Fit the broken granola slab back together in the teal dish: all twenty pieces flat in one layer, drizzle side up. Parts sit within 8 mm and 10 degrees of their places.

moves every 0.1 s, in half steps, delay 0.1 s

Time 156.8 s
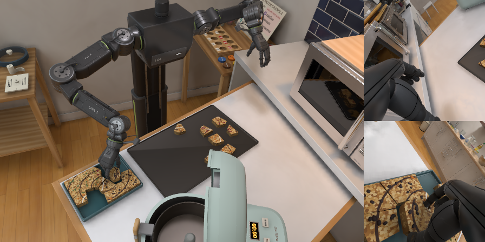C545 R444737409502600498454499411031t513509604i512568605m505537554r492533550l482533545e393671472 L595676528500600500447500585081t513510603i518411604m503410605r489410602l476412586e601653619

R500512500
R501510502
R501510502r499501499l500501500
R503510498499498498500
R508506493499496498500
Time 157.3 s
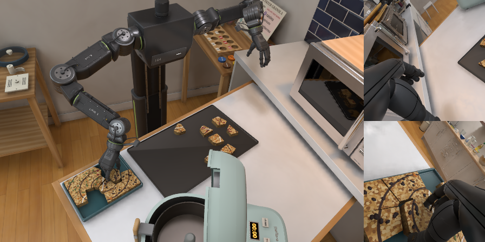C545 R444740409502600498454499411031t511508605i512568605m505538554r492534548l482534544e394672471 L595676528500600500447500585081t513510603i518411604m503410605r489410602l476412586e601653619

hold
hold
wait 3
Rt501504500i501496500
Rt500501500i500499500
Rt500499500i500501500
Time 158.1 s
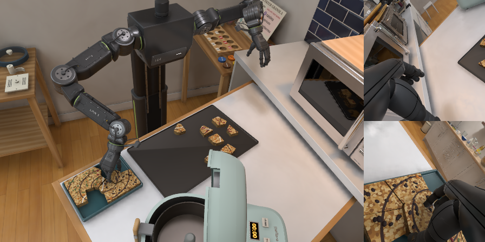C545 R445741408503600497456499410032t511508605i512568605m505538554r491535548l482535544e395672471 L595676528500600500447500585081t513510603i518411604m503410605r489410602l476412586e601653619

Rt500498500i500502500
Rt500498500i500502500
Rt500497500i500503500
Rt500498500i500503500
Rt500499500i500503500
